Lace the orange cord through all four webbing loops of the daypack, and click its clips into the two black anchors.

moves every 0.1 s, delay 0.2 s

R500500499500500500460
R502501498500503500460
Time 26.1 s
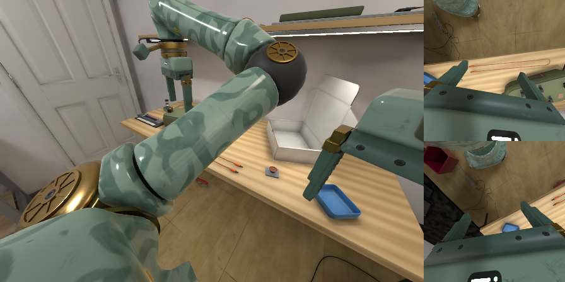C534 R546542266500600500444500583110e589499210 L479541357500600499443501582110e529512312 E556533

R505504495500507500460 L499499499
R511510489500514500460 L499499499
R519516482500523500465
R525520477500530500500
R528523475500533500500
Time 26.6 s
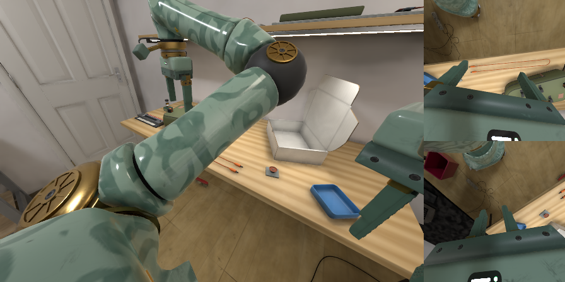C534 R551546262500600500462500592028e594501205 L479541357500600499443501582110e529512312 E556533

R528523475500534500500
R528523475500534500500
R529523474500535500500
R529524474499535500500
R528524474499535500500
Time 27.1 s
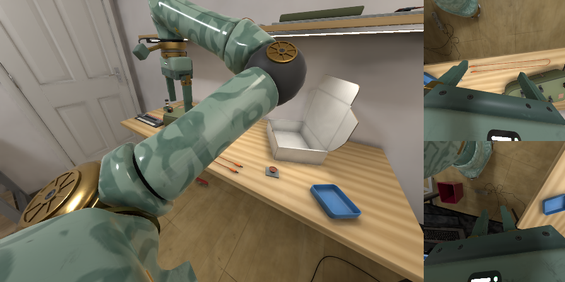C534 R566558250500600501522499598028e605511189 L479541357500600499443501582110e529512312 E556533

R528523475499534500500
R527522475500533499500
R526521477500532499500
R521517481500526499500
R514512487500517500500
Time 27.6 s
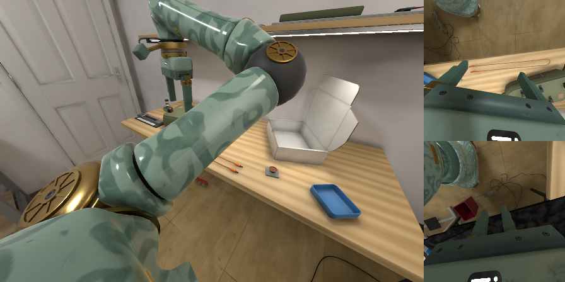C534 R581571237500600500574500567028e611521171 L479541357500600499443501582110e529512312 E556533

R507506493499509500500
hold
hold
hold
hold
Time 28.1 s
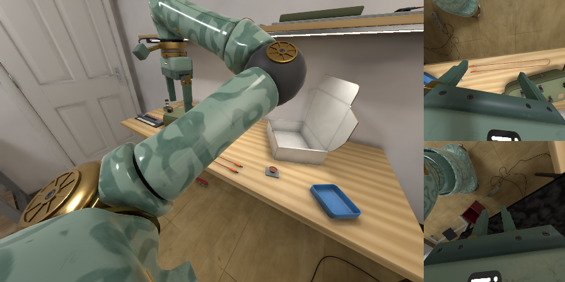C534 R585574233500600500584500554028e611524167 L479541357500600499443501582110e529512312 E556533

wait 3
R499499499
L497499498500500501500
L491499496499500504500
L482498493497499508500e500510509
L474495488495498511500e498514515
L468492483492497515500e499517515
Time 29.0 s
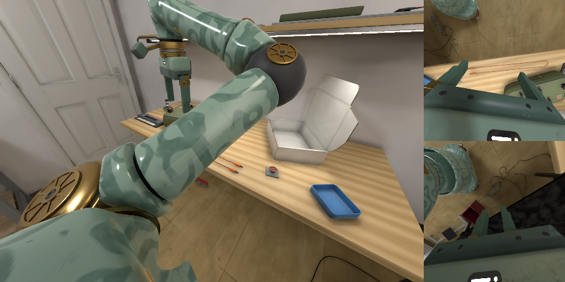C533 R585574233500600500584500554028e611524167 L476541356495600497443499582110e529514313 E556533

L465487476490497519500e498522518
L464481469487496522500e497528521
L466474462485494524500e495533523
L473467455482492525500e492538525
L486460448479489526500e490544525
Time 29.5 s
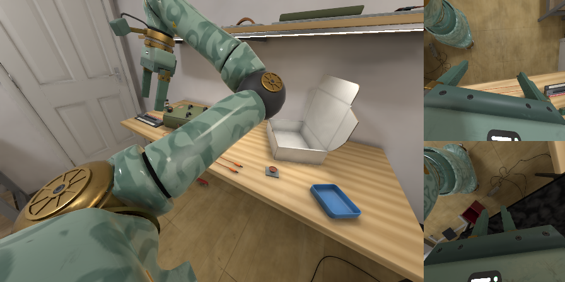C534 R585574233500600500584500554028e611524167 L459532342463590477438495579110e528526323 E556533

R500500500 L504455443477485526500e486547525
L524455441477482526500e481550524
L546461442479478525500e476553522
L568474445481475523500e472553520
L585491449487472520500e468550517
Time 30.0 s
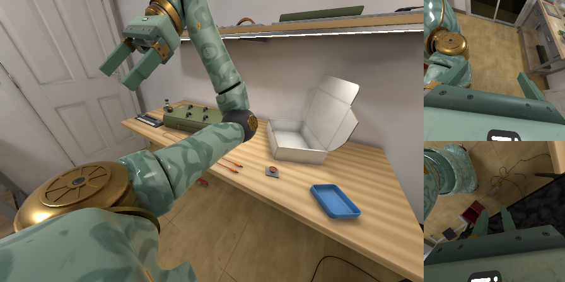C534 R585574233500600500584500554028e611524167 L465511314443552436422491562110e520550335 E556533

L591510452496472517500e469536515
L582522451509474512500e475514513
L568529451520477507500e483492513
L557534454527478504500e488477512
L550541462529480502500e490473511
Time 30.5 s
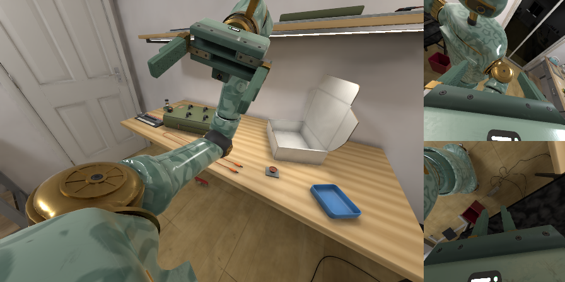C534 R585574233500600500584500554028e611524167 L507516289465541416408469523110e508562341 E556533

L546547473529482499500e490472510
L542551485529483498500e489472509
L537552497529484497500e488474508
L531551507528486497500e488476507
L526549515526489496500e488478506
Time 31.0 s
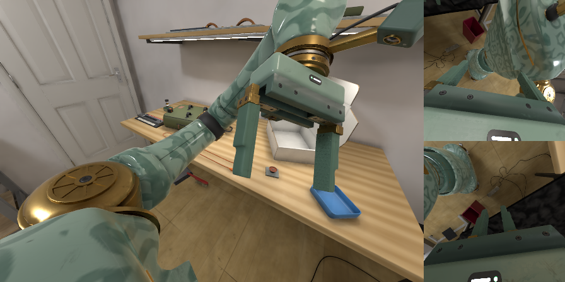C534 R585574233500600500584500554028e611524167 L530540278487579440408467477110e503549346 E556533

L521544521524491496500e487480506
L516540525523492496500e487482505
L512534526521493497500e488484504
L508529526518495498500e489486503
L505524525515496498500e489489503
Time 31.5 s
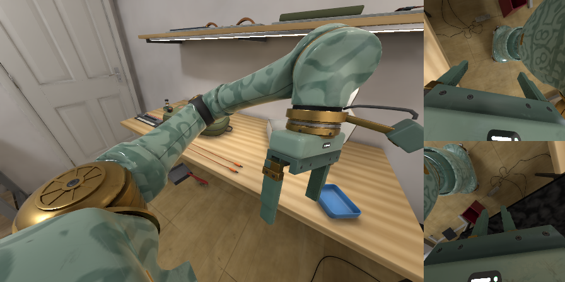C534 R585574233500600500584500554028e611524167 L541563289497597476413486453110e497540348 E556533

L504520523513497498500e491491502
L502515519511498499500e493493502
L500511514508499499500e494493501
L500507510505499499500e496498501
L500503506503499500500e499498500
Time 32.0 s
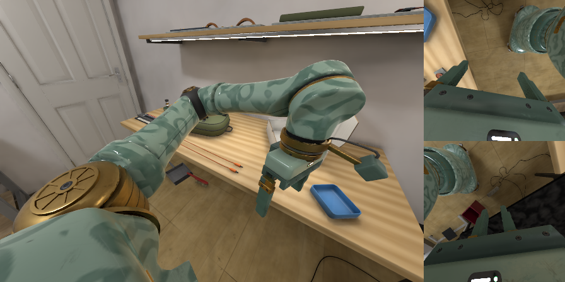C534 R585574233500600500584500554028e611524167 L542573300500600497415498447110e493535350 E556533

hold
hold
hold
hold
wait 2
L499499499
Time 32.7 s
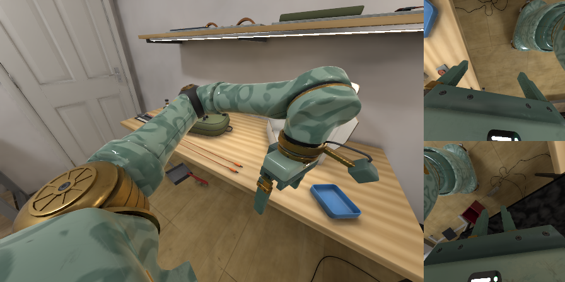C534 R585574233500600500584500554028e611524167 L542574301500600500416499447110e492535349 E556533

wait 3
E489500
E465499
E431498
E398497
E373497
E360497
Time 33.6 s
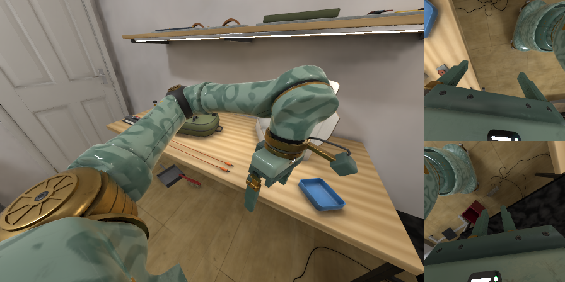C533 R583574246500600500574500567028e620524184 L530574306500600500425499434110e473535346 E547533

E362497
E379497
E409497
E445498
hold
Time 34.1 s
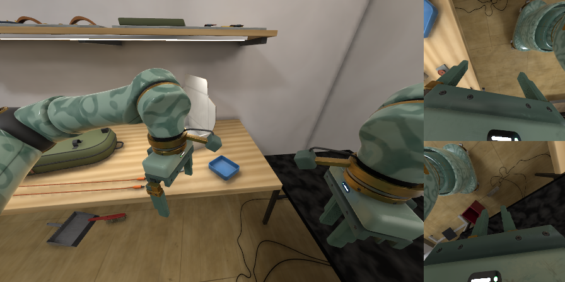C532 R555574290500600500516500599028e622524266 L476574303500600499484499401110e406535298 E508532

hold
hold
hold
hold
hold
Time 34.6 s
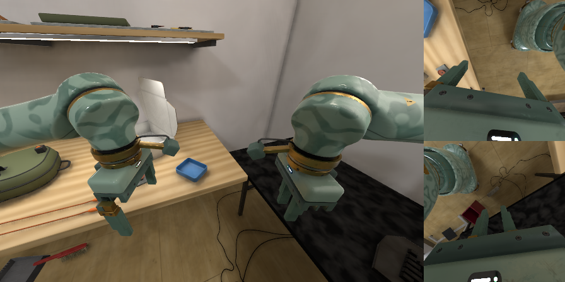C532 R546574296500600500502500600028e616524281 L466574298500600499498499400110e398535284 E500532

hold
B502503503
B505509508
B508515513
B511520518
B515525523
B517530527
B519534531
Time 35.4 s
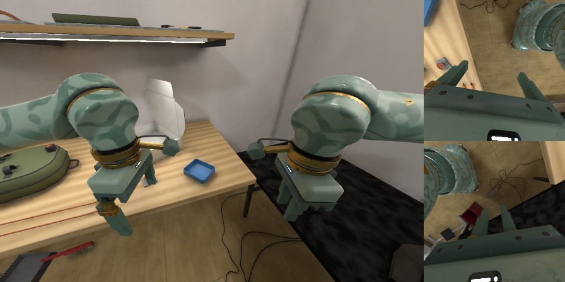C532 R546574296500600500502500600028e613524283 L466574298500600500498500400110e395535284 E500532

B520538534
B522540536
B523542537
B523542538
B522542538
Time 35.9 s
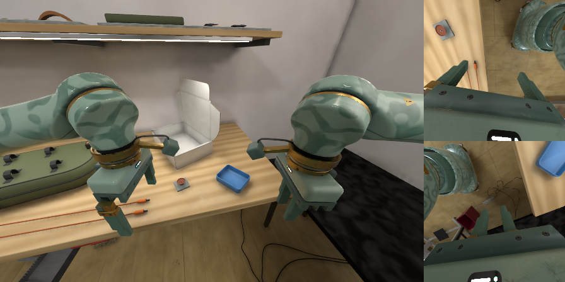C532 R546574296500600500502500600028e612524284 L466574298500600500498500400110e394535283 E500532

B522540536
B521538534
B519535532
B517532529
B515527524
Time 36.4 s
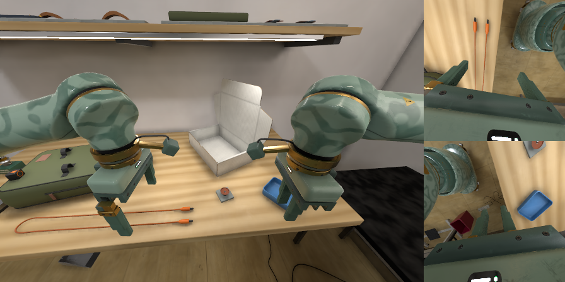C532 R546574296500600500502500600028e613524283 L466574298500600499498499400110e395535283 E500532

B513522520
B510516515
B506510510
B503505504
hold
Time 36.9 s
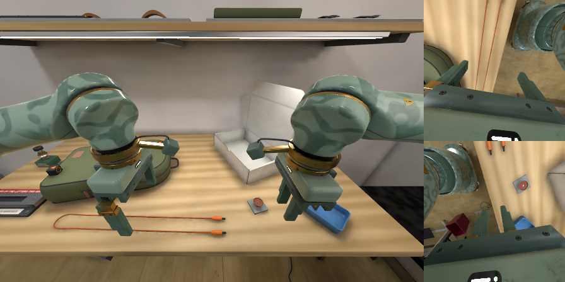C532 R546574296501600500502500600028e616524281 L466574298500600499498499400110e397535283 E500532

hold
hold
hold
R505499499 L506502500500500500460
R513500499 L515505500501500500460
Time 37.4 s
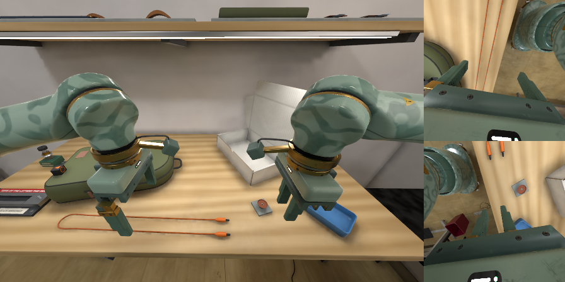C532 R546574296500600500502500600028e616524281 L466574298500600499498499400110e398535284 E500532

R525500500 L528511500501500500460
R535499500 L538515500500500500460
R540499499 L546518501500500500473
R540500499 L550520501
R530500500 L550523501
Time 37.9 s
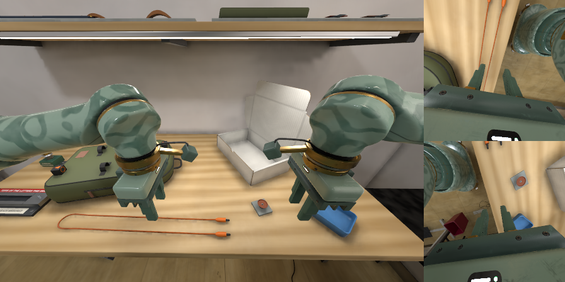C532 R557574296500600500502500600028e626527271 L478579299500600500498500400029e411538293 E500532

R518499500 L548525501
R508499499 L541530501
L531533501e529525506
L520528500
L511519500
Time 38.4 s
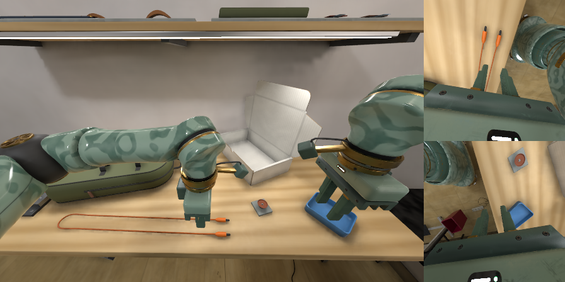C532 R568574296500600500502500600028e632529264 L502593300499600500498500400029e432547300 E500532

L504509500
L501503500
hold
hold
L498504499500500500497
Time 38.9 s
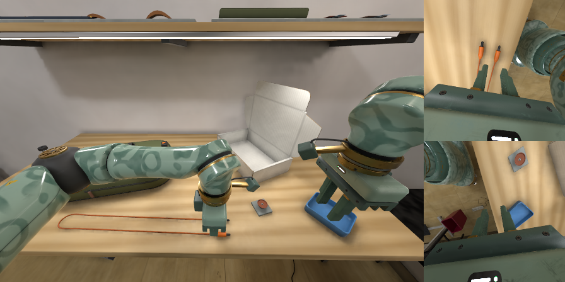C532 R568575296500600500502500600028e632529264 L506600301500600500498500400029e435551301 E500532

L497510499
L496519499
L496524500500501500500
L497522499
L498515499
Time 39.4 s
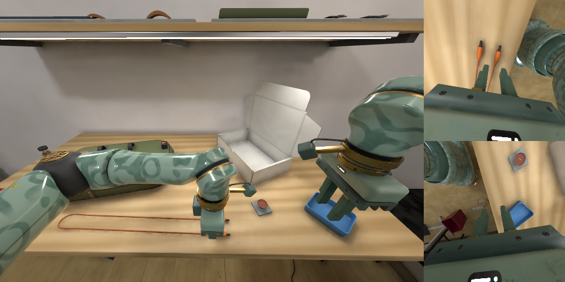C532 R568575296500600500502500600028e632529264 L505608300500600500497500400026e434555300 E500532

L499507499
L500502500501500499474
R500500500
L500501500500500500500
hold
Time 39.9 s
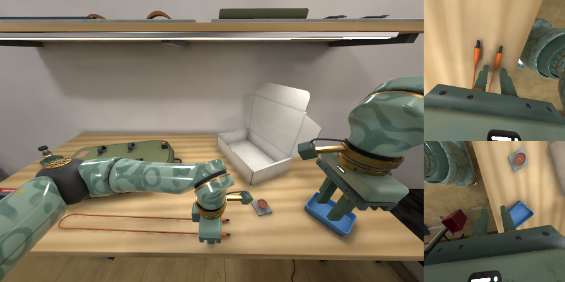C532 R568575296500600500502500600028e632529264 L504611301500600500497500400026e433558300 E500532

hold
hold
hold
hold
L500500499
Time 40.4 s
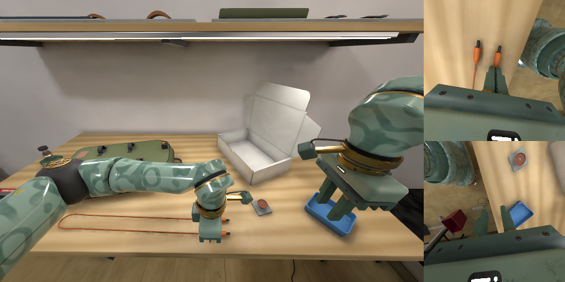C532 R568575296500600500502500600028e632529264 L504611301500600500497500400003e433558300 E500532

L500495499
L500486499500498500500
L498472500500491500500
R499499500 L494461500500484500500
R494500501 L490454499500477500500e494480500
R486501503 L487453499500472500500e492481499
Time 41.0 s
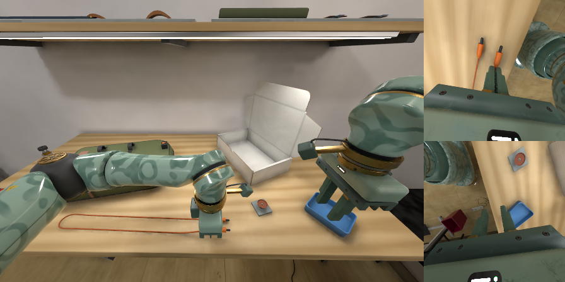C532 R568574296500600500502500600028e632529264 L503601300500600500509500400003e432552300 E500532

R474503506 L481458499499470501500e487483498
R462505510 L475464499499470501500
R454506512 L466473499500470500500
R450506512 L458480498500470500500
R449506512501500501500 L452486498500470500500
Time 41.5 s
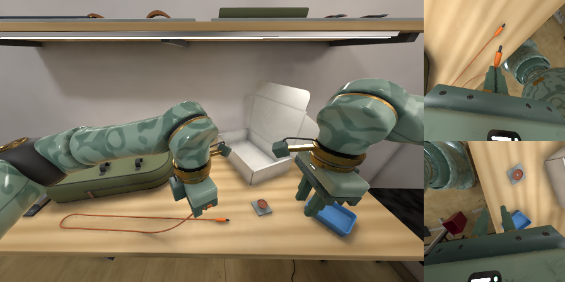C532 R553576300501600499502501600028e621527277 L492581300500600500558500418003e423544298 E500532

R448506513 L449490498500470501500
R449508513 L447492498499470501500
R451510512 L447492498499470501500
R456520511 L449492498500471500500e460503470
R462530509 L454493498500475501500
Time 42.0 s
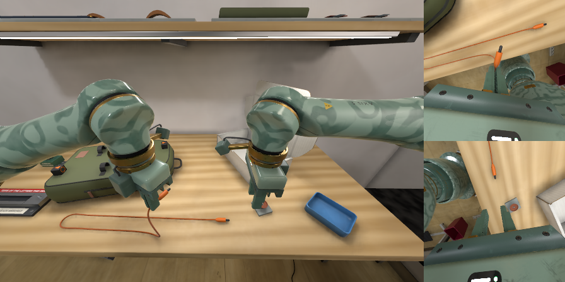C532 R527580307500600500502500600028e598527293 L466575299501600500592499460003e399543286 E500532

R473538507 L466495498500481501500
R482539504 L479497499500488501500
R490531503 L491498499500494500500
R494520502 L497499500
R497509501
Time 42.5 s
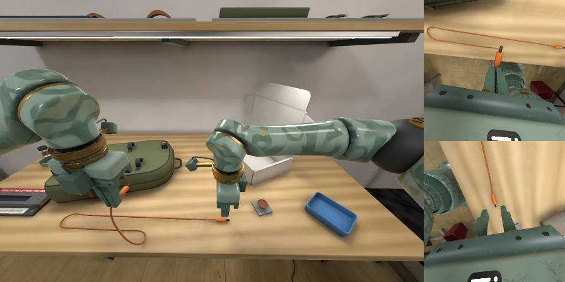C532 R514598310500600500502500600028e585537300 L451573298500600500599500490003e388544275 E500532

hold
hold
hold
hold
hold
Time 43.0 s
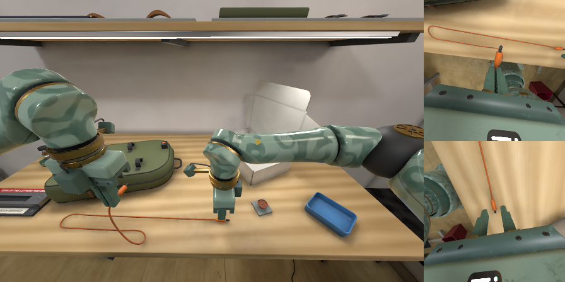C532 R513600310500600500502500600028e584539300 L450573298500600500599500490003e388544275 E500532

hold
hold
R497502499
R493505499500501500500
R486511499
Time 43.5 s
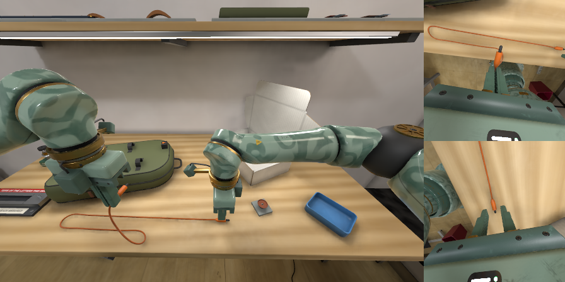C532 R513600310500600500502500600028e584539300 L451573298500600500599500490003e388544275 E500532

R482515499500501500500
R486517499
R492517499500501500500
R497515499
R500511499
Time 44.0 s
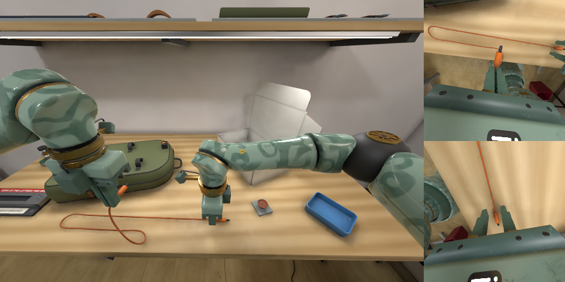C532 R506608310500600500504500600028e577544302 L451573298500600500599500490003e388544275 E500532

hold
R500501500
R500500500
R500500500500500500472
hold
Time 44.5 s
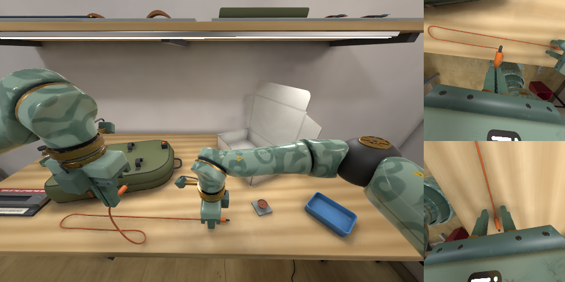C532 R506611310500600500504500600028e576545302 L451573298500600500599500490003e388544275 E500532

hold
hold
R500496499
R500488499
R500475499500499501500
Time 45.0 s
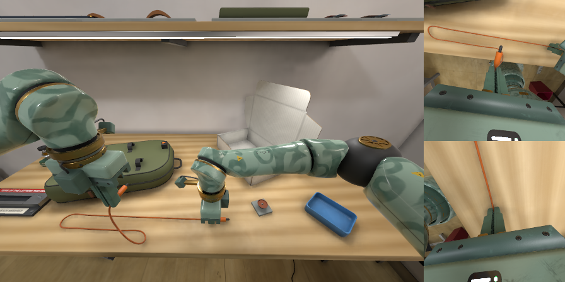C532 R506610310500600500504500600003e576545302 L451573298500600500599500490003e388544275 E500532

R501459498500497500500
R502449496500496500500
R503444493500494500500
R506447486500494500500
R509452477500494499500
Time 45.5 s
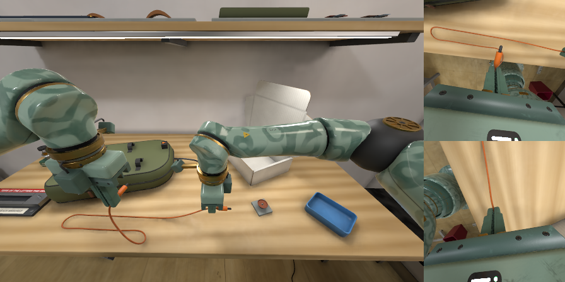C532 R507590309499600500498500600003e578532300 L451573298500600500599500490003e388544275 E500532

R510464474499495499500
R508477479
R505489487499498500500
R503496494
hold
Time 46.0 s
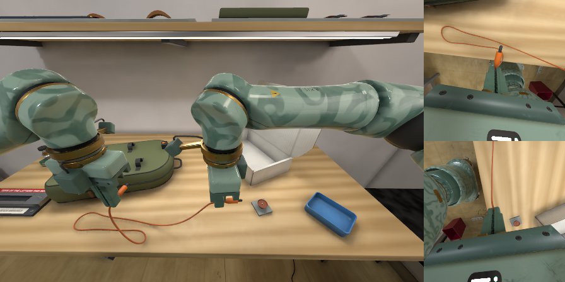C532 R511573299500600500491500600003e583522297 L451573298500600500599500490003e388544275 E500532

hold
hold
hold
hold
hold
